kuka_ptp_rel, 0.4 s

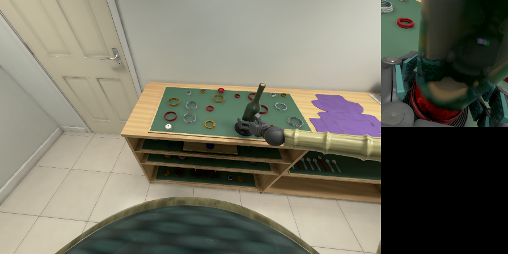R joints 96 65 55 122 -2 37 98, 761 -272 69, 85 27 -46, 30 -95 0, 83. Torso joints 662. Base. Camera 129 5 689, 67 6 -74, 8 -100 0

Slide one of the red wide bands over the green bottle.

PTP_REL {A1 -2.11, A2 -0.47, A3 0.45, A4 -0.89, A5 -2.54, A6 0.05, A7 1.74}
GRIP(104.0)
